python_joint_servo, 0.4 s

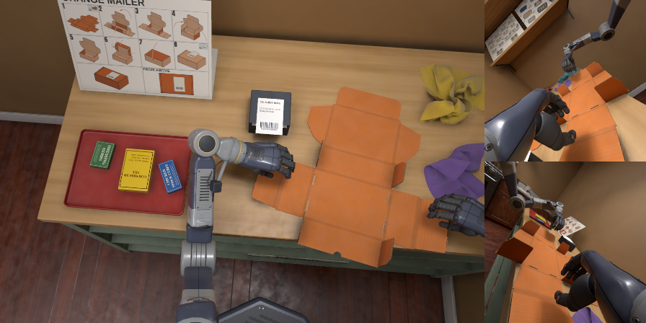R joints 43 63 -44 52 104 -94 -78, 573 -233 949, 8 45 -89, 16 88 46, 32, tips 15 23 124, 21 70 125, 4 70 126, -12 71 122, -28 73 109. L joints 29 45 -10 73 76 -104 -65, 536 193 949, 12 -44 -89, -23 86 -46, 34, tips 15 -21 124, 21 -70 126, 4 -70 125, -12 -71 122, -28 -73 109. Torso joints 529. Base. Camera 191 168 1941, 32 12 -94, 37 -93 1
right.servo_j([0.747, 1.101, -0.771, 0.907, 1.817, -1.641, -1.359])
right.gripper.move(0.032)
right.move_thumb(0.015, 0.023, 0.124)
right.move_index(0.021, 0.070, 0.125)
right.move_middle(0.004, 0.070, 0.126)
right.move_ring(-0.012, 0.071, 0.122)
right.move_little(-0.028, 0.073, 0.109)
left.servo_j([0.506, 0.790, -0.176, 1.282, 1.330, -1.818, -1.143])
left.gripper.move(0.034)
left.move_thumb(0.015, -0.021, 0.124)
left.move_index(0.021, -0.070, 0.126)
left.move_middle(0.004, -0.070, 0.125)
left.move_ring(-0.012, -0.071, 0.122)
left.move_little(-0.028, -0.073, 0.109)
torso.move(0.529)
base.move(0.000, 0.000, 0.000)

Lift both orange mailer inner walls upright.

right.servo_j([0.791, 1.053, -0.675, 0.696, 1.911, -1.693, -1.549])
right.gripper.move(0.031)
right.move_thumb(0.015, 0.024, 0.125)
right.move_index(0.021, 0.069, 0.125)
right.move_middle(0.004, 0.070, 0.125)
right.move_little(-0.028, 0.072, 0.109)
left.servo_j([0.593, 0.766, -0.083, 1.089, 1.457, -1.875, -1.347])
left.gripper.move(0.031)
left.move_thumb(0.015, -0.024, 0.124)
left.move_index(0.021, -0.070, 0.125)
left.move_middle(0.004, -0.069, 0.125)
